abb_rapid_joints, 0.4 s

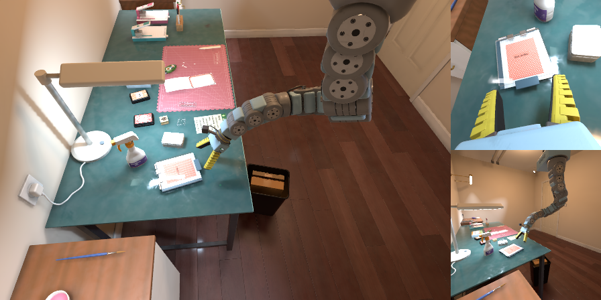R joints 97 -9 30 31 62 -15 -16, 130 -354 66, 37 -54 -75, -82 -57 1, 87. Torso joints 454. Base. Camera 661 -132 920, -57 -13 -81, -26 97 2
MoveAbsJ [97.4,-8.5,30.3,31.5,62.0,-14.9,-15.8], vmax, fine, tool0;
g_MoveTo 86.8;
Set_torso [453.7];
Set_base [0.0,0.0,0.0];

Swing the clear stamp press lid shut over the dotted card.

MoveAbsJ [108.8,-6.7,29.2,34.7,62.8,-21.4,-15.1], vmax, fine, tool0;
g_MoveTo 91.8;
Set_base [-0.2,-0.1,0.0];
